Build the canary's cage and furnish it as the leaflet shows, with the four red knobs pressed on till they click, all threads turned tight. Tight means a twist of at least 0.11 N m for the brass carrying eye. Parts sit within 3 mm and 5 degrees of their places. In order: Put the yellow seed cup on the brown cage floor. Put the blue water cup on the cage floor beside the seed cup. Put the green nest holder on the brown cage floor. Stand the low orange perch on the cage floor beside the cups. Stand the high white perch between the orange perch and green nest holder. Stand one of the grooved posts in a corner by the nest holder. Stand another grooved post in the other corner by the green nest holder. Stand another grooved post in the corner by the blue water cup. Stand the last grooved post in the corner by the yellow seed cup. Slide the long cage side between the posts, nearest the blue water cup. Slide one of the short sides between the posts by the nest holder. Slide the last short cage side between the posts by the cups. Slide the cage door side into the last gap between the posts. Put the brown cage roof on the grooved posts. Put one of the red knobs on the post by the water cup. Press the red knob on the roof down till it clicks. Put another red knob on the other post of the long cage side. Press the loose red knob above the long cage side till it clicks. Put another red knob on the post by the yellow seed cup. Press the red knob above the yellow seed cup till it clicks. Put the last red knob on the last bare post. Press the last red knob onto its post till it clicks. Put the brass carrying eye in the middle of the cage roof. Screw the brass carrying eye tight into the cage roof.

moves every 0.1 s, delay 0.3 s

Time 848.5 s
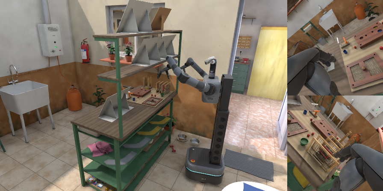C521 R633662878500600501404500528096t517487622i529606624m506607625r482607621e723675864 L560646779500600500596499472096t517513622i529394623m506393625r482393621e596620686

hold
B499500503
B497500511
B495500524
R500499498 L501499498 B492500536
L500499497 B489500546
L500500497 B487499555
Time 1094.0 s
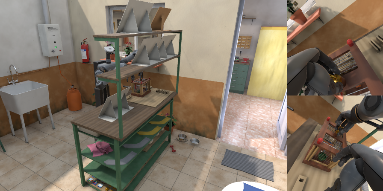C521 R459667827500600499570501571070t516503624i527590625m506590625r487540566e376669782 L495676880500600500461500408016t517471623i525438624m506438625r487460564e479600938

L499500500500541499500t501483495i499507498m500509496r500500497
L499500500500545500500t501481494i499508497m500510495e493496533
L499500500500546500500t502479493i499509497m500511495r500499497
L499500500500546500500
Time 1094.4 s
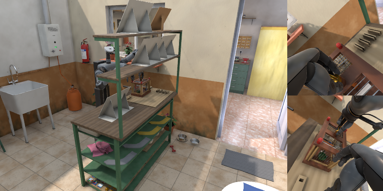C521 R459667827500600499570501571070t516503624i527590625m506590625r487540566e376669782 L495676880500600500419500441016t517471623i525438624m506438625r487460560e478599946

L499500501500546500500r500499498
L499500501499546500500r500499498
L499500501499545500500e487519548
L499500501500545500500
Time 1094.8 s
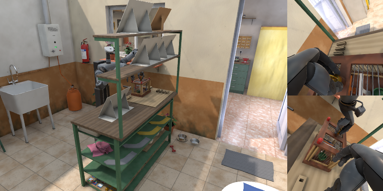C521 R459667827500600500570501571070t516503624i528590625m506590625r487540566e376669782 L494677880500600501400500499015t517470623i525439624m506438625r487459558e475601964

L499499500500537501500
L501499500499527501500t501484495i499507498m500509496r500499500
L501499500499515500500t500494499i500503500m500504499
Lt500501500i500499500m500499500r500501500
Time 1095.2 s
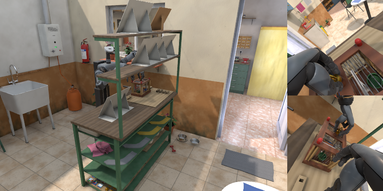C521 R459667828500600499570501571070t516503624i528590625m506590625r487540566e376669782 L494677880500600501420499560015t517470623i525439624m506438625r487458556e471610982

L499498500500496501500t500501500m500499500r500501500
L500499500500490501500t500501500i500498500m500498500
L500499499500479500500t500502500i500498500m500498500
L500499499500467500500t500505500i501495500m500494500r500500501e508481474
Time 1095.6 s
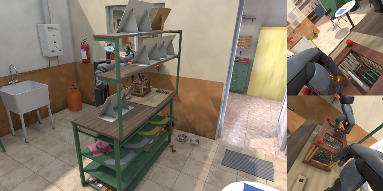C521 R459667827500600499570501571070t516503624i527590625m506590625r487540566e376669782 L494676880500600500427500568019t517473624i525437625m506437625r487458556e470612984

L500499499500457500500t500507500i501492500m500491499r500501505
L501498499500450500500t500504500m500493499
L501499499500447500500m500497499r500501505e512477445
L501499500501447500500r500501506
